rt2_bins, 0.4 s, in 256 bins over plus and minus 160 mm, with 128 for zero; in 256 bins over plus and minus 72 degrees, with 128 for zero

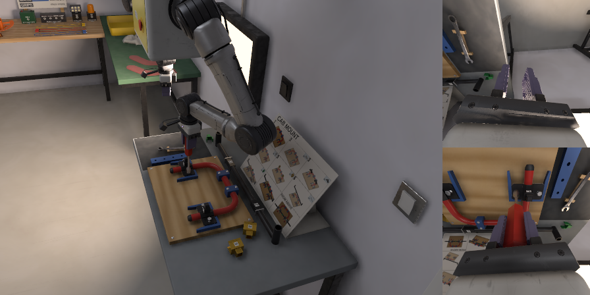R 54 -96 190, 0 0 -100, -18 98 0, 29. L 62 321 207, 0 -1 -100, 26 96 -1, 28. Base. Camera -266 -1189 993, 31 75 -58, 94 -35 6

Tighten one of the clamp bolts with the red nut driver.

0 127 128 128 128 128 41 255 128 128 128 128 128 128 180 128 128 128
